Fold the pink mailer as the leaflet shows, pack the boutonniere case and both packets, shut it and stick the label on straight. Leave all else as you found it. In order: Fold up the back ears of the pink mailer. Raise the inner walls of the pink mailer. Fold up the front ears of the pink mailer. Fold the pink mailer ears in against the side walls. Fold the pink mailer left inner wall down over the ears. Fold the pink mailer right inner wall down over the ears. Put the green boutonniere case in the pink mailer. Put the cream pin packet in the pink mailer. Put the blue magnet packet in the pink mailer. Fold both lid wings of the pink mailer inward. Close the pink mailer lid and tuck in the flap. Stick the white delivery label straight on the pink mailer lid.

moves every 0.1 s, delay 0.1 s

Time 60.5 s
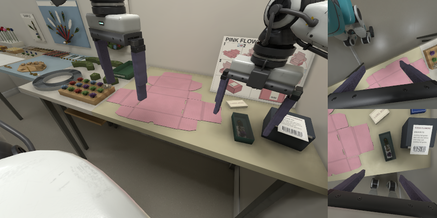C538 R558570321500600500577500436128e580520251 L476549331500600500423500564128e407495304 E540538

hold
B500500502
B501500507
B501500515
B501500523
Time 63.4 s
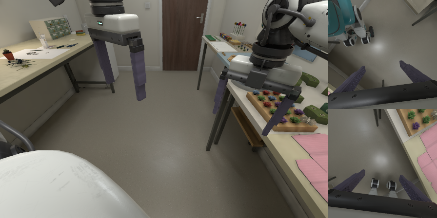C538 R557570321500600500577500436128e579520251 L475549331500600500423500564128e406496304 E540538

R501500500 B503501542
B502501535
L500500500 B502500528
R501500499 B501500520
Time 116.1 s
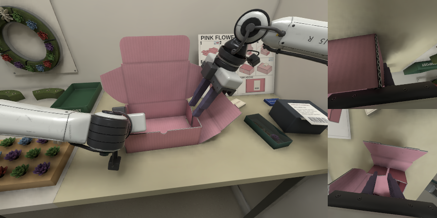C537 R528571341468594513515518403038e610519290 L470583344487559580401500484010e408520276 E490537

R520468493507477499500
R528471494508471498500
R531474495509468498500
R532481497511468498500e514503487
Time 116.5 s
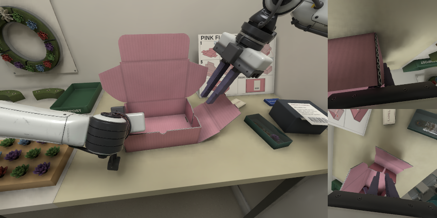C537 R538557338466593511548528417020e615518285 L469582344487556582401500484010e408520275 E490537

R534489499513468497500e516504484
R535500503516469497500
R536508506518471497500
R537512508519471497500
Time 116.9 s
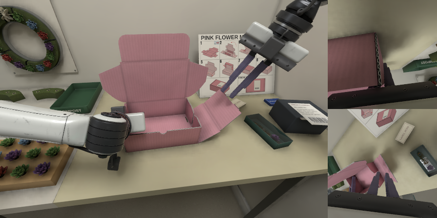C536 R553554339463592515580540455020e622520278 L469582344487556582401500484010e408520275 E490537

R535512507518473497500
R522508504511483498500
R507504502
hold
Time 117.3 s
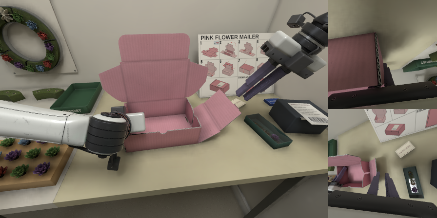C536 R565557341460589522590543491020e630528270 L469582344487556582401500484010e408520275 E490537

hold
hold
hold
L499503500500500500507
L499506501
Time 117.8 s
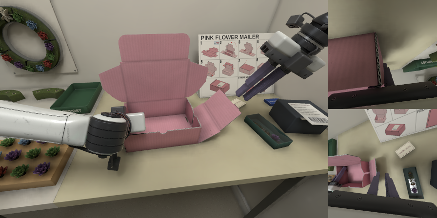C536 R565558341460589521590543490020e630528270 L469582344487556582401500484010e408520275 E490537

L499508501
L499509500
hold
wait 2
R500500500
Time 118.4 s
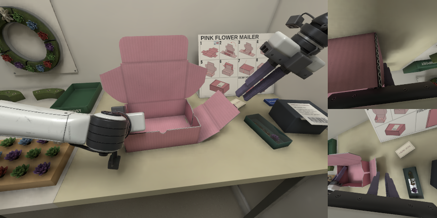C536 R565558341460589521590543490020e630528270 L469583345487557581401501484010e408521276 E490537

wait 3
R498517503500499503500
R494531505500498506500
R485526502501496505500
R475511499503494501515
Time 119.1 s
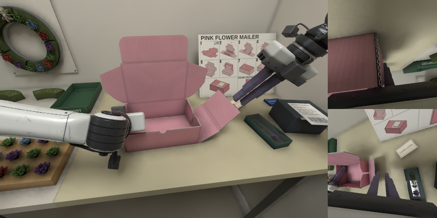C536 R564562342457588521589545491020e631530269 L469583345487557581401501484010e408521276 E490537

R470495500505495497500
R469484503507496495540e490487514
R471483506510496494500e489486514
R472489510512496495526e490490512
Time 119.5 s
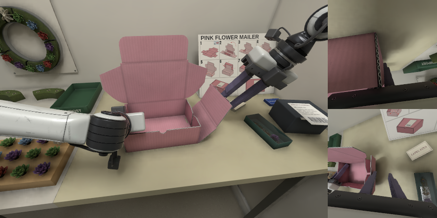C536 R552564342456587524590544502054e628529273 L469583345487558581401501484010e408521276 E490537

R471497512514497498500
R470503512514499501500
R475508509511501504500
R482512506507503507500
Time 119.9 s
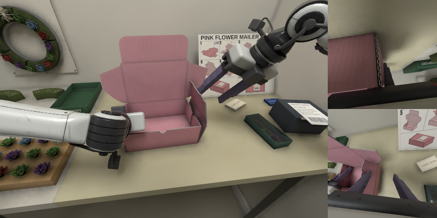C536 R540561346459583537591539513080e625526277 L469583345487558581401501484010e408521276 E490537

R486513505505503508500
R485513505505503507482
R481514504507504506500
R477514502509505503480
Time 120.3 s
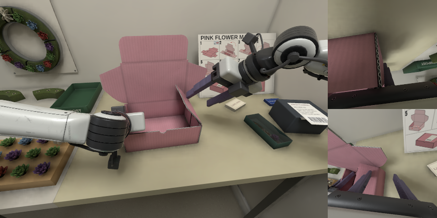C536 R531566349452573548587547514080e626530276 L469583345487558581401501484010e408521276 E490537

R475511500510505498500
R475508499510505492500
R485509502509503487496e476490525
R494511504508502484493e477489522
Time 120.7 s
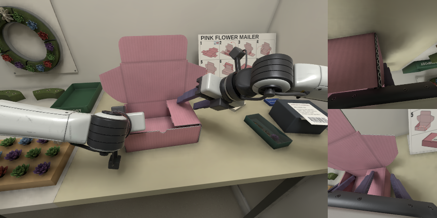C536 R522570349458566562589544514060e621530283 L469583345487558581401500483010e408521276 E490537

R499510504507502486500
R499509503506501489500
R500508504505501491497
R501509504505501491492
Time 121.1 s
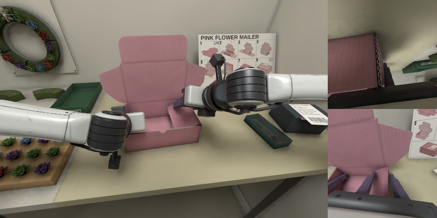C536 R520574350472565571596524516054e613527290 L469583345486558581401500483010e408521276 E490537

R501513505507501489500
R501517506509501489492
R502517508508500490500
R503514507506499493490
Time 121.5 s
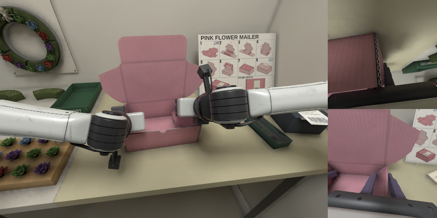C536 R520578352483559579599507515039e606527295 L469583345486558580401500483010e408521276 E490537

R509509506503500496490
R511506504500501499490 L502507500
R510502504500501500470
hold
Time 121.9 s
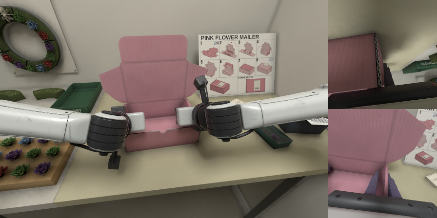C536 R522581353485555582599501517026e606529296 L469583345487558581401501484010e408521276 E490537

hold
hold
hold
hold
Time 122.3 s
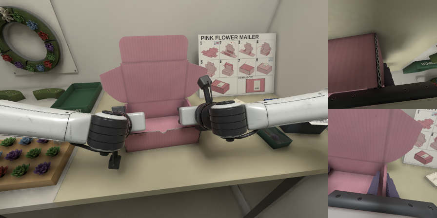C536 R523581353484555582598502517019e608530295 L469583345487558581401501484010e408521276 E490537

hold
hold
hold
hold
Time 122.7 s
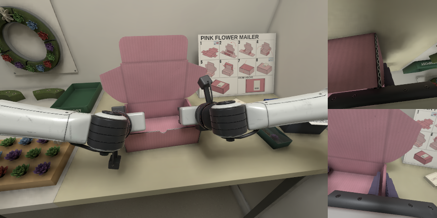C536 R523581353484555582598502517016e608530295 L469583345487558581401501484010e408521276 E490537

hold
hold
R501503502499501498500
hold
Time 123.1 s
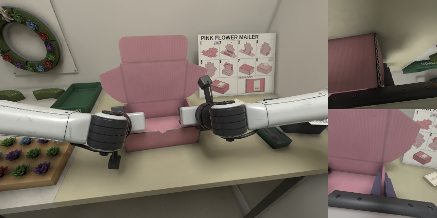C536 R524581353485555582599501517009e607530295 L469583345487558580401500483010e408521276 E490537

R500504503499501499497
R500506503499500499500
R500510504
R500515503
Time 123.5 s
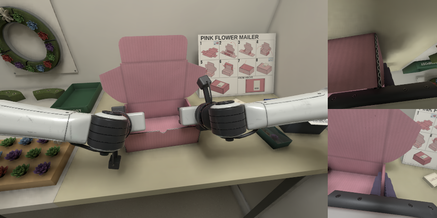C536 R524581354486555582598500517009e607530295 L469583345487558580401500483010e408521276 E490537

R500520503498501500507
R500524503
R501520503
hold
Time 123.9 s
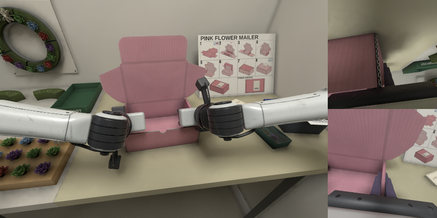C536 R524584354486558580599500517010e607530296 L469584345486558580401500483010e408521277 E490537

R500517504
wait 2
R500510505505500500516 L499506501502501501516
R500504505 L498505502502500501500
R499498505 L498500502
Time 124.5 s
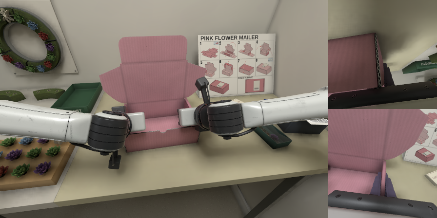C536 R524584354486559579599500517010e607530296 L469584345486558580401500483010e408521277 E490537

R500491505503500501500 L498493501501500500500
R502476500496501499500 L499476497495500499500
R503459493489501498500e500467493 L501460491488500498500
R502452488485500497500e498463492 L502453488484500497500
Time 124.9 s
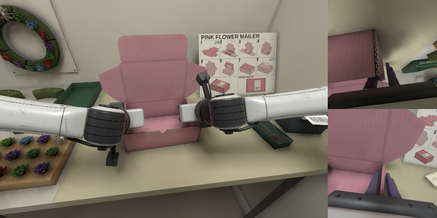C537 R524582353486560579598500517026e607527294 L468581344486559579401500483026e407517274 E490537

R505457488483500497540 L502456488483498496534
R522478487483500497540 L498468490488490489500
R540499486484499497540 L492482492494481482500
R550510487485499497536 L488488494496476480500e490498492
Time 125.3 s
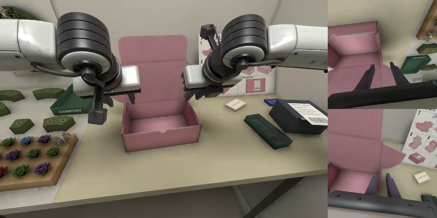C536 R529563348490579561598500517035e609516290 L469561339489578562403505476060e406507269 E490537

R551511488485499497500 L488489494496474479500
R551511487485499497500 L489488493496474479500
R550511487485499496500 L489489494496475480500
R550512487485499496500 L489488494497475480500
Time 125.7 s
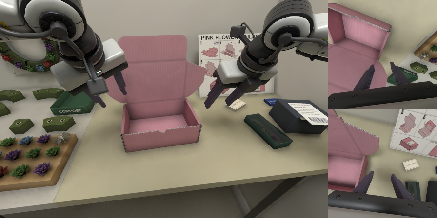C536 R551567342492591541598500520066e621521280 L463555336493584554425531442060e402507266 E490537

R550511487485499497500 L489488494497475480500
R550511487485499497500 L489488494496475480500
R550511487485499496500e508504489 L490487494496475480500
R550511487485499496500e506502491 L490488494495474482500
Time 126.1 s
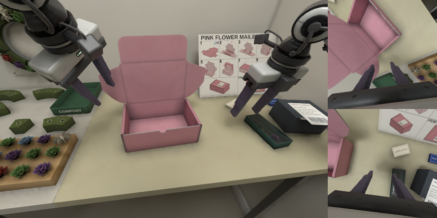C536 R573572337495598520598500522071e627526273 L459550333500588548464545418060e396508262 E490537

R547509488486499497500 L489488494493473484500
R529506492491499498500 L488488494492473485500
R510502497 L488488494492473485500
L488487493492472485500
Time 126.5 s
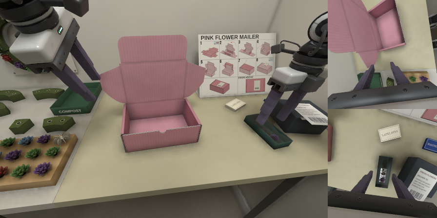C537 R591576332499600500597501524071e629527270 L454544330506591540511540409060e394508259 E490537

L489487493491472485500e497494493
L490488494491473485500
L489488494492473485500
L489487494492472485500
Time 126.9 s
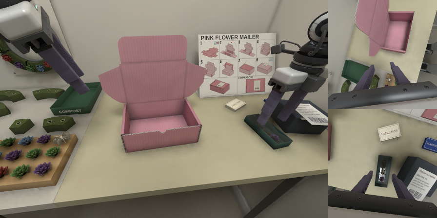C536 R591576332500600500597500524071e630527270 L449539327512594532555520419060e392506257 E490537

L491488494492474487500
L495493497495484492500
hold
L500500500
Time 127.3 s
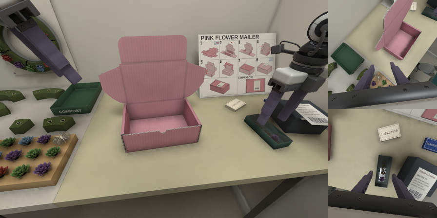C536 R591576332500600500597500524071e630527270 L445534325520594528582500442060e391506254 E490537

hold
R500503501
R502517501
R503531502500500500495
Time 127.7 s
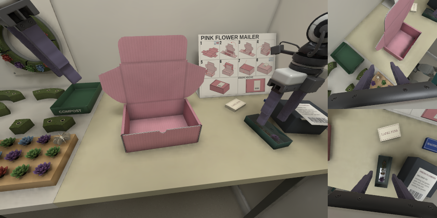C536 R591577332500600500597500524071e630527270 L445534325520594528582500443060e391506254 E490537

R502531501
R501521500
R500510500500500500495
hold
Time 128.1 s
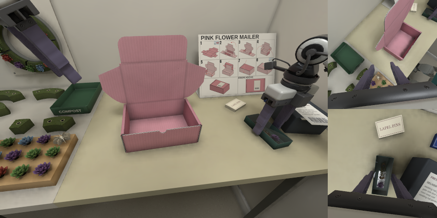C536 R592588333500600500597500524062e631531269 L445534325520594528582500443060e391506254 E490537

R500500500500500500495
hold
R500500500500500500495
hold
R500500500500500500495
R500497500
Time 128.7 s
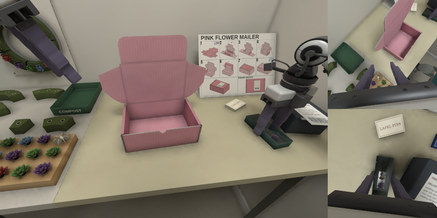C536 R592588333500600500597500524057e631531269 L445534325520594528582500443060e391506254 E490537

R500485500
R496473500500502500500
R478470499500512500500
R459473499500522499500e485482519
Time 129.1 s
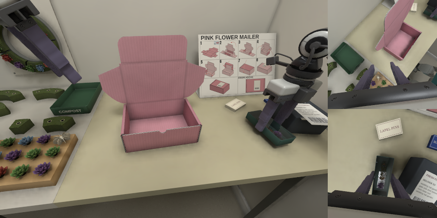C537 R591582333500600500597500523057e630529270 L445534325520594528582500443060e391506254 E490537

R450475499500526499500e480479523
R450476498500526500500e477481524
R450476498500527501500e475479522
R450476499500527501500
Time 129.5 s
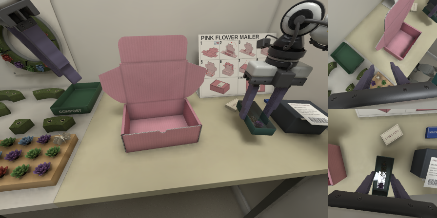C537 R572571332501600501599499487057e622521279 L445534325520594528582500443060e391505254 E490537

R449477499500527501500
R449480499500527501500
R448487499500527501500
R447496499500527501500
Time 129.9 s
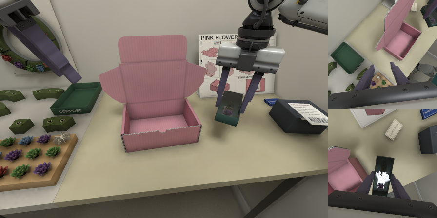C537 R552562331501600500588499453057e608512289 L445534325520594528582500443060e391505254 E490537

R446504499501527501500e463486515
R446508499501527500500e461487513
R445508499501527500500e458491513
R445509499500527501500e456494512
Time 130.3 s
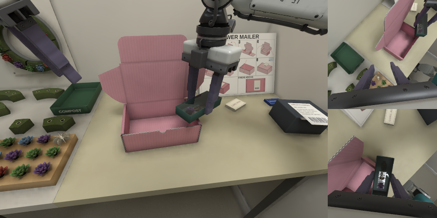C537 R529561330501600500562500422057e591506296 L445534325520594528582500443060e391505254 E490537

R445509498500527501500e455495509
R449509499501525501500e457496506
R468506499501516501500
hold
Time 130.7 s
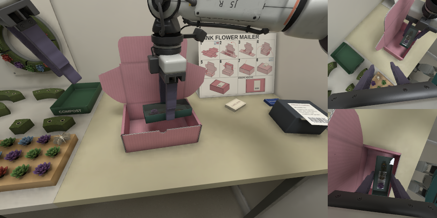C537 R502565329501600499522499402057e570503300 L445534325520594528582500443060e391505254 E490537

hold
hold
R500519501
R500539501
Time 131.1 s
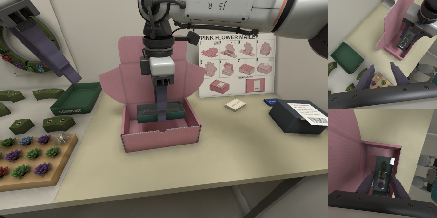C537 R499566329500600500517500401057e569503300 L445534325520594528582500443060e390506254 E490537

R500545501
R500539501
R500528501
R500516501500500500510
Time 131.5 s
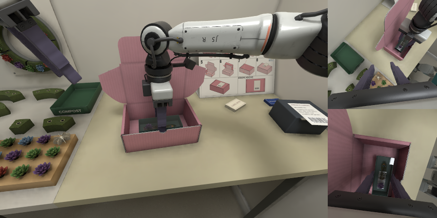C537 R499583330500600500517500401057e569511303 L445534325520594528582500443060e391506254 E490537

R500506500
hold
hold
R500500500
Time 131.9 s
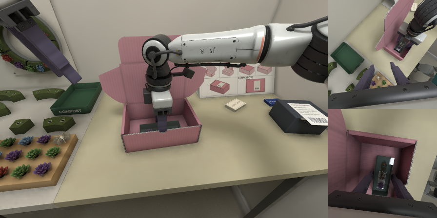C537 R499587330500600500517500401067e569513304 L445534325520594528582500443060e391506254 E490537

hold
R500498500
R500485500
R500470500
R500463500
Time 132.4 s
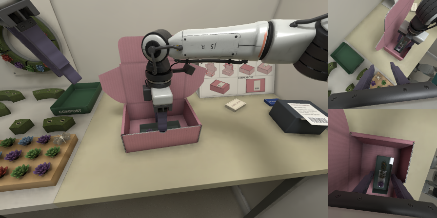C537 R499583330500600500517500401067e569512304 L445534325520594528582500443060e391506254 E490537

R500463500e497482492
R500463500
R504466499500499500497
R522481497500497500500
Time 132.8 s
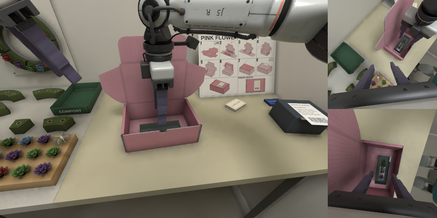C536 R500567330500600500517500402067e569505301 L445534325520594528582500443060e391506254 E490537

R542496496500495500500
R552502495500494500500
R553502494499493500500
R552503494499493499500e545506485
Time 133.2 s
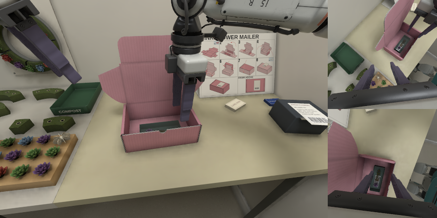C537 R517564328499600501525501403064e583504298 L445534325520594528582500442060e390506254 E490537

R551504497499494499500
R548505504499494499500
R544506514500493499500
R540508525500493499500
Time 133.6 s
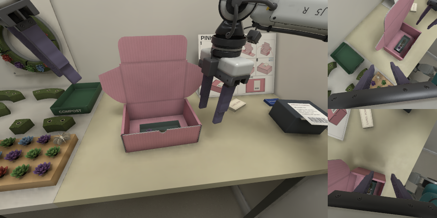C536 R539566329500600500535500406064e602508291 L445534325520594528582500443060e390506254 E490537

R537509533500494500500
R536510537500494500500e504508501
R536509538500493499500
R535509538500493499500
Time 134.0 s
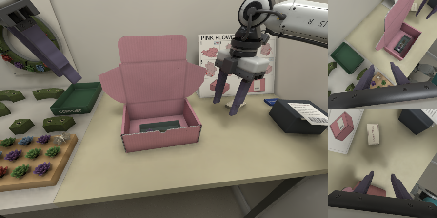C537 R556570343499600500544500410064e607513290 L445534325520594528582500443060e391506254 E490537

R535510538501494499500
R535510538501494499500
R535509538501493500500
R535509539501493500500
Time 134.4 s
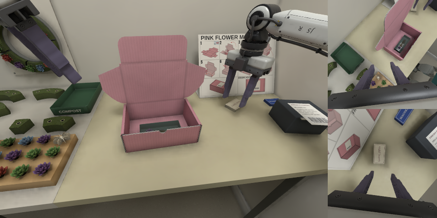C536 R571574360500600499553499415064e605517293 L445534325520594528582500443060e391506254 E490537

R532508537501494499500
R519505523501496499500
hold
R499499502
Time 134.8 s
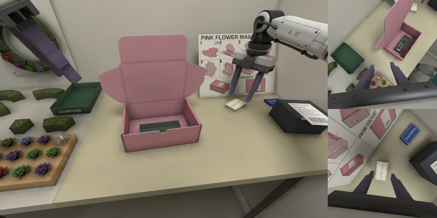C537 R582577371500600499559499419064e596520299 L445534325520594528582500443060e391505254 E490537

R499499501
R499503501
R500517502
R501531502500500500494
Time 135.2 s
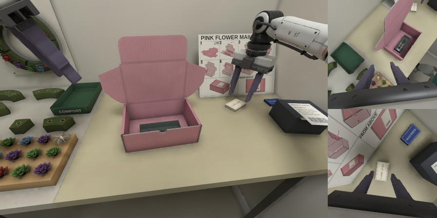C536 R582578372500600500559500419064e596521299 L445534325520594528582500443060e391506254 E490537

R501530502
R500520501
R499509500
hold
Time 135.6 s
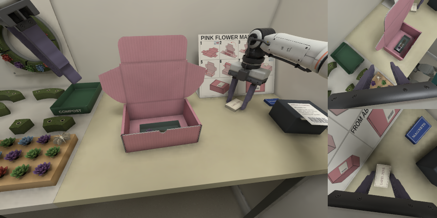C537 R582589373500600499559500419057e598526299 L445534325520594528582500443060e391506254 E490537

R500500500
R500500500500500500495
hold
R500500500500500500495
